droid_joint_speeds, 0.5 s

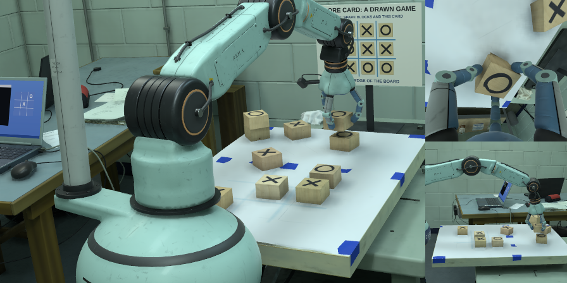R joints -5 64 45 7 56 -1, 735 85 89, 19 12 -98, 98 3 19, 61, tips 0 -35 146, 35 18 146, -36 19 146. Torso joints 322. Base. Camera -882 -836 657, 73 61 -31, 62 -78 -10

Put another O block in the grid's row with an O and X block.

[0.11, -0.51, 0.98, 0.22, -0.34, -1.00, 0.67, 0.000, 0.000, 0.000, -0.002, 0.000, -0.001, 0.000, 0.000, 0.000, 0.000, 0.000, 0.000, 0.000]
